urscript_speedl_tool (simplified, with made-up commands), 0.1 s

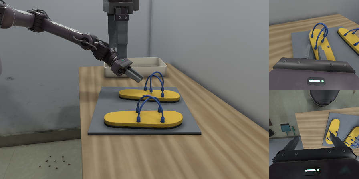R -38 98 526, 0 100 0, -22 0 97, 110. L 24 323 989, 81 50 -32, -35 -3 -94, 26. Base. Camera 1221, 0 35 94, 100 -1 0

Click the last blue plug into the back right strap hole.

right: speedl(in_tool([0.000, 0.000, 0.000, 0.00, 0.00, 0.00]), a=5)
right: rq_move(0)
left: speedl(in_tool([-0.012, 0.085, 0.018, 0.60, 0.11, -0.42]), a=5)
left: rq_move(196)
set_base([0.000, 0.000, 0.00])
